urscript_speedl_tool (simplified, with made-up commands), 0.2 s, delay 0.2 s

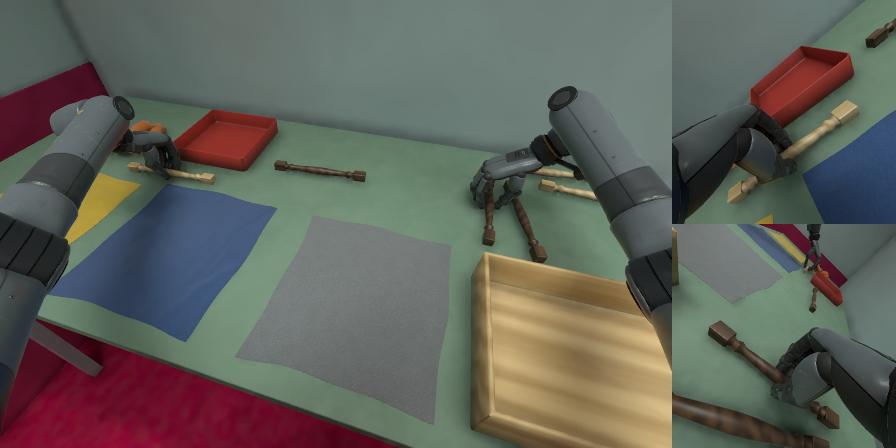R 351 476 534, 0 100 0, -96 0 27, 16, tips 17 29 124, 25 61 125, 6 61 125, -14 59 121. L -423 473 653, 4 100 8, -28 9 -96, 15, tips 17 -30 124, 25 -62 125, 6 -62 124, -14 -60 122. Base. Head 3 46. Camera 493, 0 72 70, 100 0 0

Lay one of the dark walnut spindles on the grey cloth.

right: speedl(in_tool([0.005, -0.001, -0.016, 0.00, 0.00, 0.00]), a=5)
right: rq_move(253)
right: set_thumb([0.000, 0.000, 0.000])
right: set_index([0.000, 0.000, 0.000])
right: set_middle([0.000, 0.000, 0.000])
right: set_ring([0.000, 0.000, 0.000])
left: speedl(in_tool([0.000, -0.002, -0.016, 0.00, 0.00, 0.00]), a=5)
left: rq_move(255)
left: set_thumb([0.000, 0.000, 0.000])
left: set_index([0.000, 0.000, 0.000])
left: set_middle([0.000, 0.000, 0.000])
left: set_ring([0.000, 0.000, 0.000])
set_base([0.000, 0.000, 0.00])
set_head([0.00, 0.00])
